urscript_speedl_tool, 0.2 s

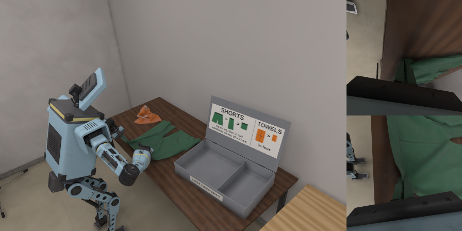R -307 1224 1380, -7 81 58, 69 -38 62, 3. L -516 1229 1613, 56 82 -13, 67 -35 66, 4. Base. Camera 1267, -5 53 85, 100 9 0

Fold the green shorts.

speedl(in_tool([-0.005, -0.019, 0.021, 0.00, 0.00, 0.00]), a=5) # right
rq_move(255) # right
speedl(in_tool([0.002, -0.011, 0.008, 0.00, 0.00, 0.00]), a=5) # left
rq_move(242) # left
set_base([0.000, 0.000, 0.00])
